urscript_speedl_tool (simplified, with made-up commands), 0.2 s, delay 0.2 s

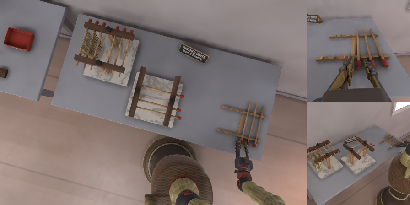R 578 1381 -164, 22 61 76, 96 -1 -27, 34. Base. Camera 1412, 0 100 7, 100 0 0

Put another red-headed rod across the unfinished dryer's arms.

speedl(in_tool([0.000, 0.000, 0.000, 0.00, 0.00, 0.00]), a=5)
rq_move(238)
set_base([0.000, 0.000, 0.00])
